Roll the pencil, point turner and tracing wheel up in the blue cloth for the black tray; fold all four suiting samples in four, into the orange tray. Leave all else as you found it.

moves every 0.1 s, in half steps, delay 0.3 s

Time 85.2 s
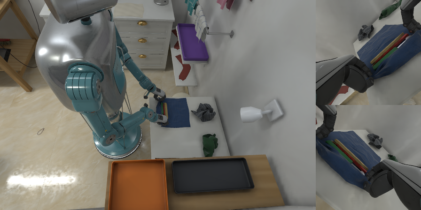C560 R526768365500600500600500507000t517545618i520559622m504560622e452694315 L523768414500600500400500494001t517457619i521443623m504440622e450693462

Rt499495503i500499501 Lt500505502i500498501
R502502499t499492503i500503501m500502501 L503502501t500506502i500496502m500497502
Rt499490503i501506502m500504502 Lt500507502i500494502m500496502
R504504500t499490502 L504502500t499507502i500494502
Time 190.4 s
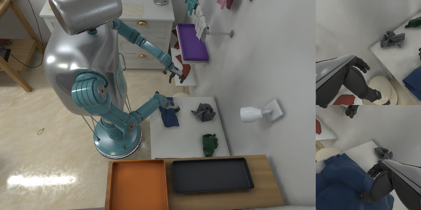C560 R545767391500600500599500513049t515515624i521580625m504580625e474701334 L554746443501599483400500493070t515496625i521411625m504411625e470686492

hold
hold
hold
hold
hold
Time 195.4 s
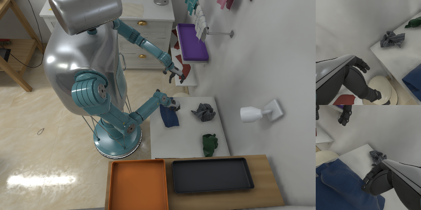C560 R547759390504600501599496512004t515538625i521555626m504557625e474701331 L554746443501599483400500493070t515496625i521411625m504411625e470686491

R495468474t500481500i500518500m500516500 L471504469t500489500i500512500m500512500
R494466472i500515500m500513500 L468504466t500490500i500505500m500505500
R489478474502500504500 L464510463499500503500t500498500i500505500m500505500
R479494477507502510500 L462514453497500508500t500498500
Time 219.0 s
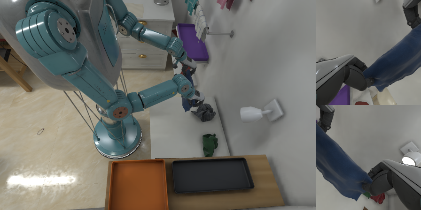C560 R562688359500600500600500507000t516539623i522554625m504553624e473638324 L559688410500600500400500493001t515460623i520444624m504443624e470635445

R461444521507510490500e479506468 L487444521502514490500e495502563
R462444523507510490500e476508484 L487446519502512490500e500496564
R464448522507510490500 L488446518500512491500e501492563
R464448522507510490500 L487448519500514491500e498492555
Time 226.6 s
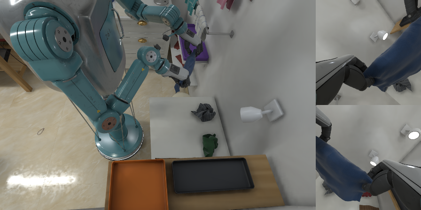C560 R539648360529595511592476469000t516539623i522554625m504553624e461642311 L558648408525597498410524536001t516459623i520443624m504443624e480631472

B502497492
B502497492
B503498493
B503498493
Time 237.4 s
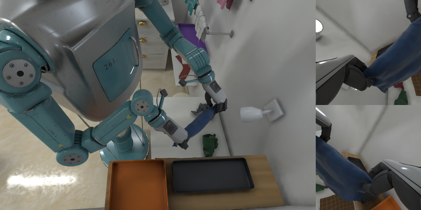C560 R533648294531595497569476432000t516539623i522554625m504553624e442642283 L571648329522597487435524572001t516459623i520443624m504443624e528631419

B503497492
B503497492
B503498492
B502497492
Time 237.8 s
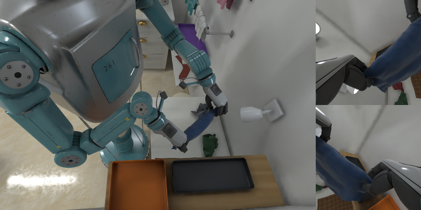C560 R532648291531595496568476431000t516539623i522554625m504553624e440642282 L570648325522597487436524573001t516459623i520443624m504443624e529631416

B502497491
B503497491
B503497491
B503497492
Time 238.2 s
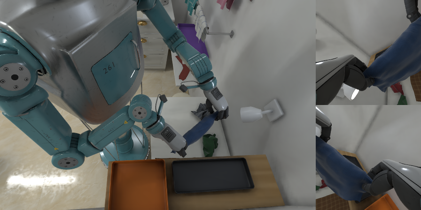C560 R531648287530595496566476429000t516539623i522554625m504553624e439642280 L570648320521597486438524574001t516459623i520443624m504443624e531631412

B503497491
B503497491
B503497491
B503498492
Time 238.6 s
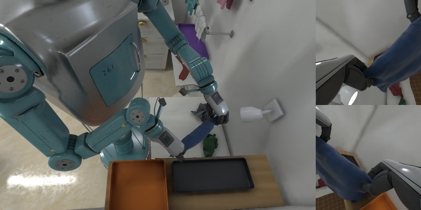C560 R529648283530595495564476427000t516539623i522554625m504553624e437642279 L569648315521597486440524576001t516459623i520443624m504443624e533631408

B502498492
B502497492
B503497492
B503498493
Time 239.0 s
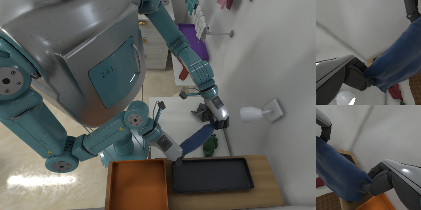C560 R528648279530595494562476426000t516539623i522554625m504553624e436642278 L569648310521597485442524578001t516459623i520443624m504443624e535631405

B502498493
B502498494
B502498494
B502498495
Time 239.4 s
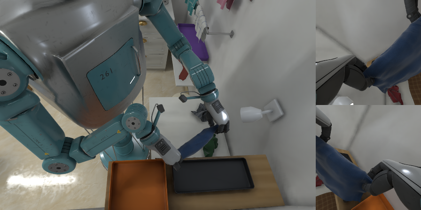C560 R526648276530595493560476424000t516539623i522554625m504553624e434642277 L568648306520597485444524579001t516459623i520443624m504443624e536631401

B501498495
B501499496
B501499496
hold
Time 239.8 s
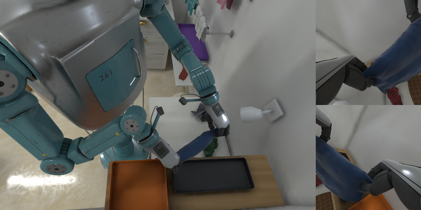C560 R525648274530595493559476423000t516539623i522554625m504553624e433642276 L567648303520597484445524580001t516459623i520443624m504443624e537631399

B501499498
hold
B500500499
hold
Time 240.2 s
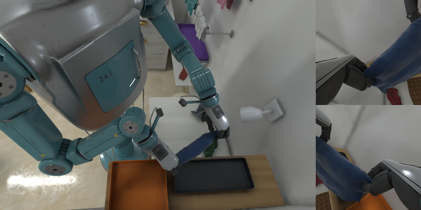C560 R524648272530595493558476423000t516539623i522554625m504553624e433642276 L567648302520597484446524580001t516459623i520443624m504443624e538631398

B500500499
B501499498
B501499497
B502498496
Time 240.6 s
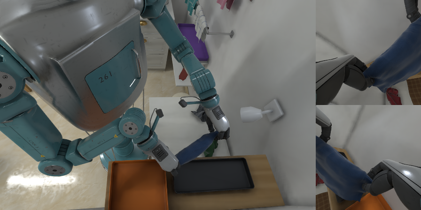C560 R524648272530595492558476422000t516539623i522554625m504553624e432642276 L567648301520597484446524581001t516459623i520443624m504443624e538631397

B502498495
B502498494
B502498493
B502498492
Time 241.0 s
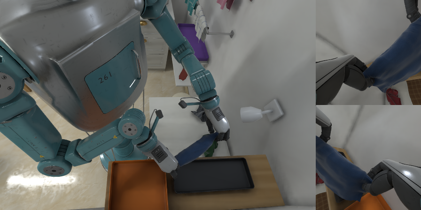C560 R524648271530595492557476422000t516539623i522554625m504553624e432642275 L566648299520597484447524581001t516459623i520443624m504443624e539631395

B502498492
B503497492
B503497492
B503497492
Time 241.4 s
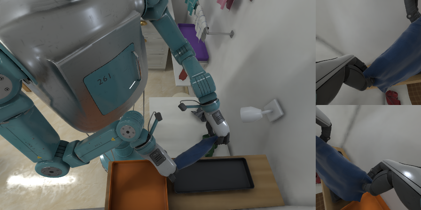C560 R522648268530595492556476421000t516539623i522554625m504553624e430642274 L566648295519597483449524582001t516459623i520443624m504443624e540631392

B503497491
B502497491
B502498492
B502498493
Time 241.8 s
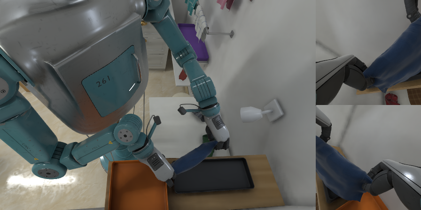C560 R520648264529595491554476419000t516539623i522554625m504553624e429642273 L564648291519597483451524584001t516459623i520443624m504443624e541631388

B502498493
B502498494
B502498495
B502498496
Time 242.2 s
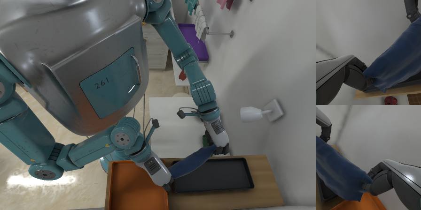C560 R518648261529595490552476418000t516539623i522554625m504553624e427642272 L563648287518597482453524585001t516459623i520443624m504443624e542631385

B501499497
B501499498
hold
hold
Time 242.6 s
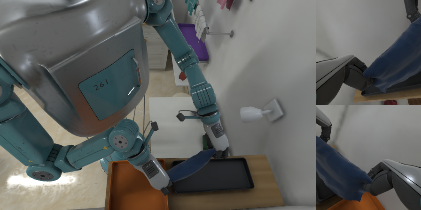C560 R517648259529595490551476417000t516539623i522554625m504553624e426642271 L562648284518597482454524585001t516459623i520443624m504443624e543631383

hold
hold
R513500499501506502500 L517500488502506499500
R526502495503512501500 L534502474503512501500
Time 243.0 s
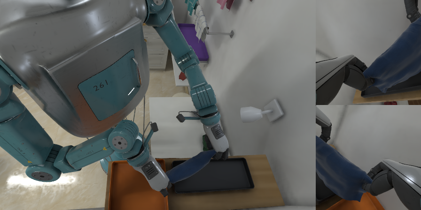C560 R517648259529595490550476417000t516539623i522554625m504553624e426642271 L562648283518597482454524586001t516459623i520443624m504443624e543631382

R534500494503514501500 L545502467503516501500
R534502494503516501500 L545502467503516501500
R533500494503516501500 L541500469504516500500
R531500495503514501500 L539500470504516500500
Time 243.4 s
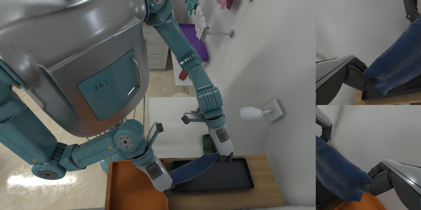C560 R521648258527596489545477414000t516539623i522554625m504553624e432641273 L568648279516597483460523589001t516459623i520443624m504443624e547627379

R530500493503514503500 L541500469503516501500
R532502493503514503500 L541502469503516501500
R532502493504514500500e539486500 L538500468504514498500
R530504493504514500500e534484494 L534500468504512498500
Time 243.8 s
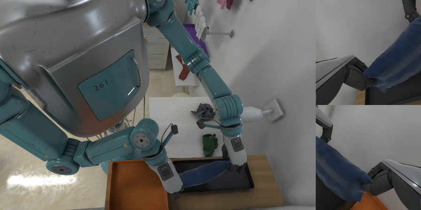C560 R529648256524596488534480408000t516539623i522554625m504553624e441640277 L578649272514598484472519594001t516459623i520443624m504443624e552622373

R527502492504512500500e534482492 L531502467504512498500
R527502492504510500500e534482492 L532502468504514498500
R527502492504510500500e534482492 L532502468505514498500
R528502494504512500500e534480494 L533502466505512498500
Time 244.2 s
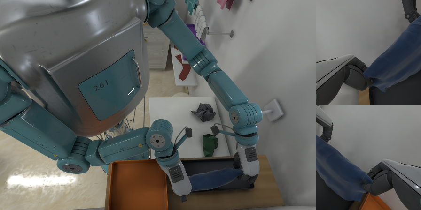C560 R535649255523597489525483405000t516539623i522554625m504553624e450636276 L585649265513598485482517597001t517459623i520443624m504443624e554616365

R527502492504512500500e533478496 L533502466505512498500
R525504493504510500500e530478493 L528504470504512498500
R515514494504506500500e516484486 L518514481504506498500
R505524496m500497499e502492479 L507526490
